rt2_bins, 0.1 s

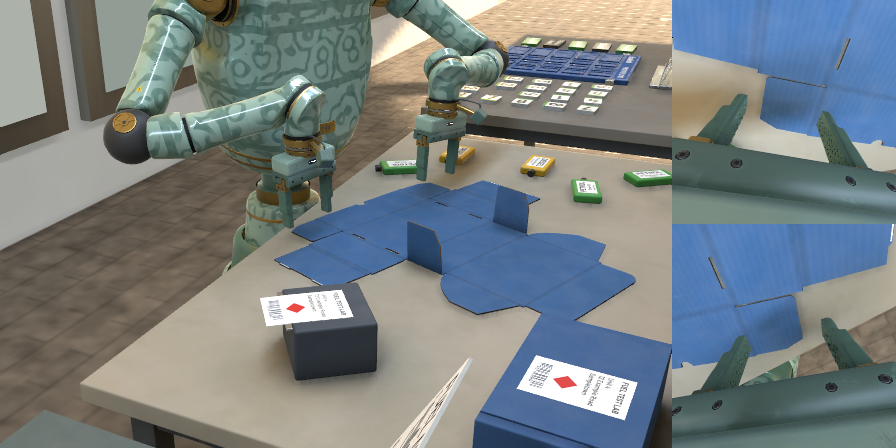R 334 -194 45, 0 6 -100, 2 -100 -6, 80. L 332 154 44, 0 -6 -100, 2 -100 6, 80. Base. Camera 1364 -1011 589, -70 60 -40, 65 76 0

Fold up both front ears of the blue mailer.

0 128 128 128 128 128 128 68 128 128 128 128 128 128 71 128 128 128
